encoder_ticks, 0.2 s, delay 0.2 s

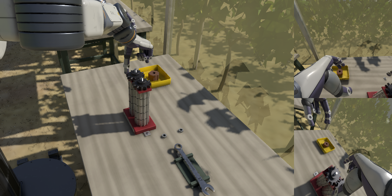R joints 107 53 -120 115 61 -43 54, 545 -176 255, 0 1 -100, 92 39 1, 62, tips 15 -6 124, 15 99 125, 6 44 74, -10 40 66, -21 39 60. L joints 54 35 -57 115 32 -75 93, 576 41 292, 15 -55 -82, -96 -26 0, 69, tips 15 -5 124, 24 -89 126, 6 -89 125, -10 -40 66, -21 -39 59. Torso joints 759. Base. Camera 274 -877 677, 32 73 -61, 92 -40 1
3260,2648,685,3360,2743,1553,2665,62,15,-6,124,15,99,125,6,44,74,-10,40,66,-21,39,60,2658,2441,1405,3360,2417,1196,3105,69,15,-5,124,24,-89,126,6,-89,125,-10,-40,66,-21,-39,59,759,0,0,2048

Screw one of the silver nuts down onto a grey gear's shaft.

3289,2721,643,3279,2913,1637,2383,29,16,17,107,16,75,108,6,44,74,-10,40,66,-21,39,59,2657,2442,1405,3359,2417,1198,3105,68,15,-5,124,24,-89,125,6,-89,125,-10,-40,66,-21,-39,58,760,0,0,2048
